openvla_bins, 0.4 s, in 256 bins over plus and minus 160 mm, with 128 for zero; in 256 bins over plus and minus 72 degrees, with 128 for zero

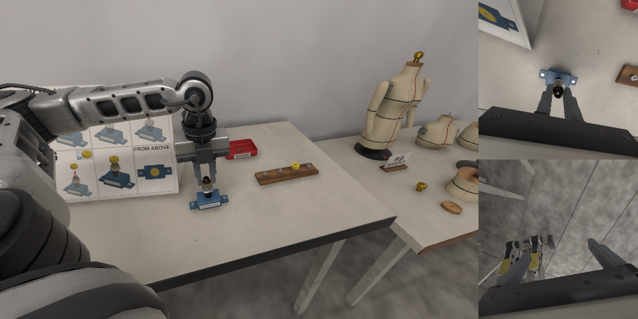R 445 260 63, 0 81 58, 79 36 -50, 110. L -81 47 465, -1 81 58, 96 -15 22, 21. Base. Head 38 36. Camera 395, 0 -81 -58

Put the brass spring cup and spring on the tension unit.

128 128 128 128 128 128 255 128 135 132 128 128 128 30 128 128 128 128 128
